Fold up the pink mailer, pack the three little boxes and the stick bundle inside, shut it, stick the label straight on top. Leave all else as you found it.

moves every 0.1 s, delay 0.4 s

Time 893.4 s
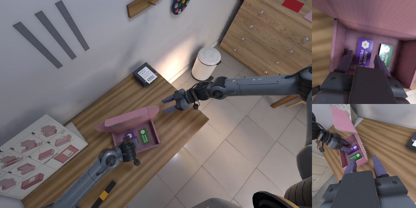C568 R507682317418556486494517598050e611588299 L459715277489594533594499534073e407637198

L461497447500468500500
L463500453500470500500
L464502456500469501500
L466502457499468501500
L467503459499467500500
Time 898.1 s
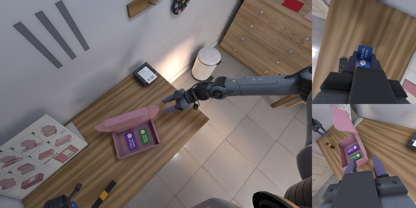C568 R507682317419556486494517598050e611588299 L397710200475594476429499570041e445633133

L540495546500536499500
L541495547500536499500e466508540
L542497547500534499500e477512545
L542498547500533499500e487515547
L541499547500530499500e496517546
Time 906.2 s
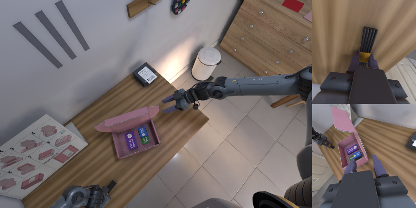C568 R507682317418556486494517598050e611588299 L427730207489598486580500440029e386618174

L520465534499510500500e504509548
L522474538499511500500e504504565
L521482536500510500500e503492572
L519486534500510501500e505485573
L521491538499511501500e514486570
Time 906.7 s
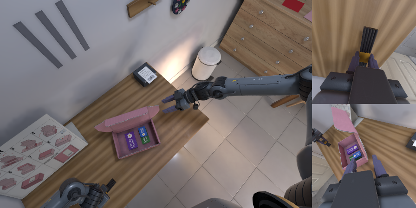C569 R507683317418556486494517598050e611588299 L432713215489599488575500434029e385618184

L525496543499511500500e522486567
L528498546500511500500e528483564
L528500546500511500500e532480560
L528501546500511500500e535477555
L528502546500511499500e538476550
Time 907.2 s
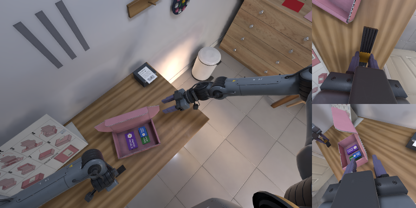C568 R507682317418556486494517598050e611588299 L443705233486599490561500421029e388614215

L527504546500510499500e541476544
L526505544500508500500e540485532
L520504533500506500500e530495518
L513504520500504500500
L505503509
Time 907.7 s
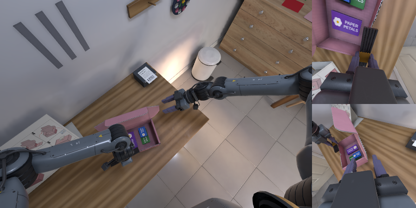C568 R507682317418556486494517598050e611588299 L459705261484599493542500409029e411600252

L501501503501501500500
hold
hold
L500507500
L501517500
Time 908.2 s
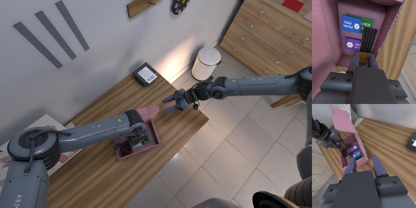C568 R507683317418556486494517598050e611588299 L467707273484598494534500406029e421599257

L502529500
L502535500
L501530500
L501519500500500500512
L500509500
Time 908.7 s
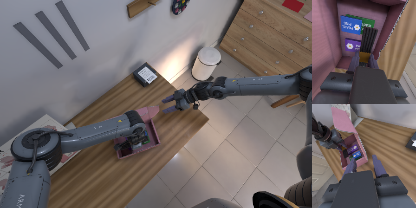C568 R507682317418556486494517598050e611588299 L467713274484598494534500406029e423603256

hold
hold
hold
hold
hold
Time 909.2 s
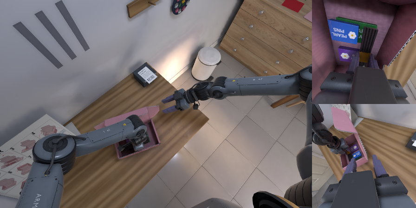C568 R507682317419556486494517598050e611588299 L468724274483598494534500406029e427609254

hold
L499482500
L496464499500500499509e481477506
L482456496501500498500
L467457490501499497500
L456463486503497491500e433464475
L451468486505495485500
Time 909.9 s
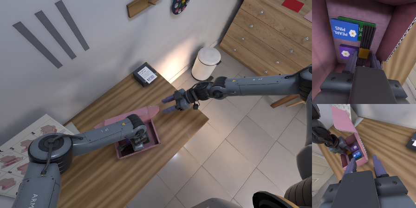C568 R507683317419556486494517598050e611588299 L468719273484599494534500406041e426607255

L451473488506494482500
L456477490507494480500
L460479493508494477500
L463481499509493475500
L467484506510492473500e477490435
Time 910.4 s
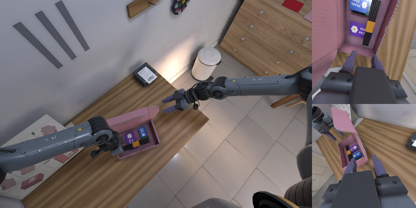C568 R507682317418556486494517598050e612588299 L445697267504600502540500408050e387587237

L471485519512491471500
L473486533513491470500
L474488545513490467500
L477490545512491470500
L487495526507495483500
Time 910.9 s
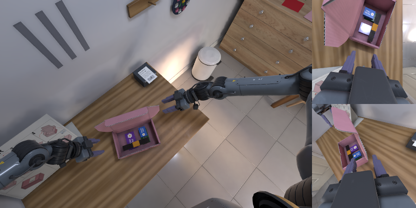C568 R507683317418556486494517598050e611588299 L427688268543588519550494413050e370581204

hold
hold
hold
hold
R486508499501499501490 L511509506500500499490
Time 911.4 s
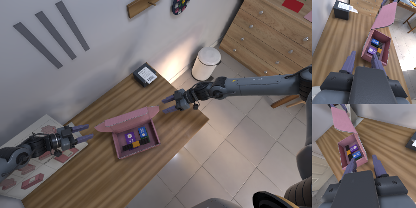C568 R507683317418556486494517598050e611588299 L416682286572556540557486419050e371588199

R473516497502498501474 L522517510500500499474
R472518492 L526518508
R479515490501500500460 L522514504500500500460
R489510492500500500466 L514509501500500500463
hold
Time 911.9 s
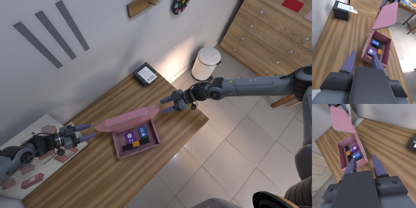C568 R501686316418556485492515599049e606592301 L421686288573555541556485419050e373592202

hold
R500501498501501500500 L501501499500499501500
R501501494504504500500 L503501495503496502500
R502501489507509501500 L505501490506492504500e495499479
R503501485509515502500 L507501487508485504500e495501471
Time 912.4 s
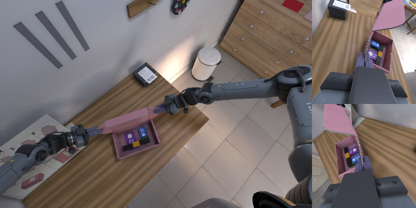C568 R495690314418555485492515599007e602596302 L427690289573555540556485419006e374595205

R502502484509521502500 L509502487508479504500
R499502485507526502500e508522483 L510502488507473503500
R497502486505530502500e499530483 L511502490505469502500
R495502487503533501500e488540481 L512502493503467501500
R493501489502535501500e477547479 L512502496502466500500
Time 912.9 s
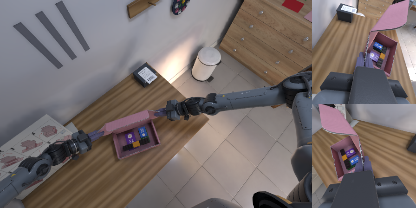C568 R497690308416554510513502599006e609600296 L430690285559554560573497431006e372596193

R492501491501535501500e466553475 L512501498501466499500
R491501492500534502500e456555470 L512501499501466499500
R491501493499532502500e451554460 L511501501501467499500
R491501494499530501500e452551446 L511501501501470499500
R492501493501526502500e457546432 L510501500502474499500
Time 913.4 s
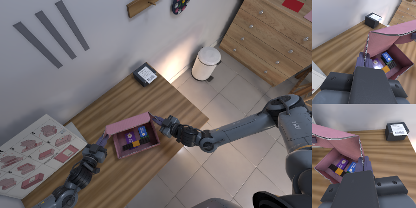C568 R495690302437550560568498573006e601621285 L435690281511550586599501487006e379610185

R495502492504522503500e466537421 L509503498504478500500e553543500
R501506489510514504500e480523431 L508506493510486502500e549535484
R506509486516506506500e491511449 L507509487517494505500e540525476
R507512485521500507500e496506460 L506512485521500508500e535518475
R507513486523497507500e491504464 L505513485522503510500e536516477
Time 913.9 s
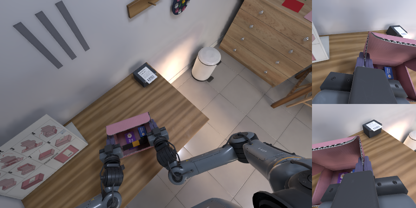C568 R490691299471548583595501532006e582643262 L440690281470548582594499535006e397631190

R506513487522498506500e481503465 L504513486521503509500e541515482
R504513488519499506500e469501466 L504513488519501507500e547514489
R502510492514500505500e469500474 L503510492514500505500e541511495
R502506495508500503500e477499485 L503507495508500503500e528507499
R501503498 L501503498503500502500e514503500
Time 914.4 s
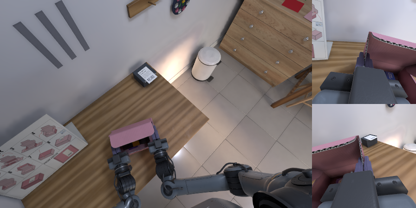C568 R493696293473513595596503527006e574650234 L443696274461513591592497540006e419644180

R500501499501500500500 L501501499
hold
hold
L500500500500500500514
hold
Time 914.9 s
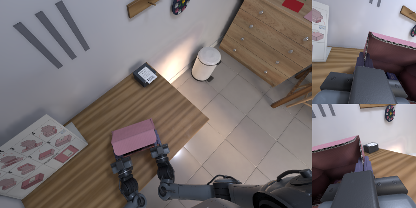C568 R494700289472493596596504528006e562650223 L444700271461493592592496539006e436649176

hold
hold
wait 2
L501500497
L504501486500503502500e498498486
L507501474499506504540e495495473
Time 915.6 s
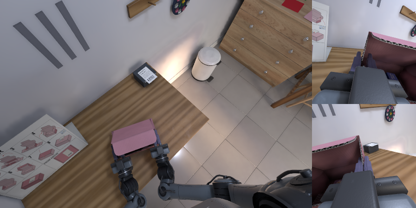C568 R494700289472493596596504528006e562650223 L444700271461493592592496539020e436649176

L506499471499506503500e493493470
L503496477499506500500e489492473
L499496489499513496500e473487476
L497498497498522494500e453481484
L496498500497532492500
L497499500496539490500
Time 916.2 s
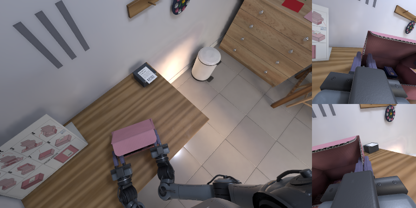C568 R494700289472493596596504529006e562650223 L446699261468493595595500532027e433646165

L496499498494542490500
L497499496493543491500
L496499496491540492500
L494498496490536495534
L492490499490533500500
